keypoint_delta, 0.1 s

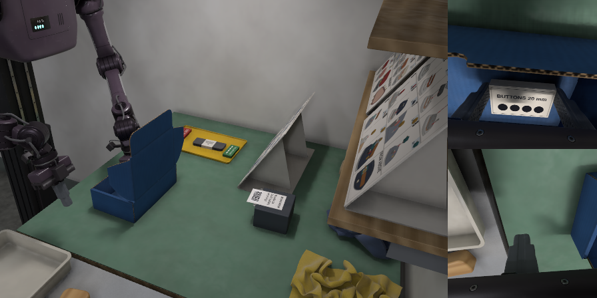R -423 689 857, 31 94 -14, 42 0 91, 0. L -264 798 1118, 22 97 -10, 41 0 91, 84. Base. Camera 823, 2 50 86, 100 -4 0

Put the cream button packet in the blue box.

R499500500 L499503500497500490505499508 B500500500
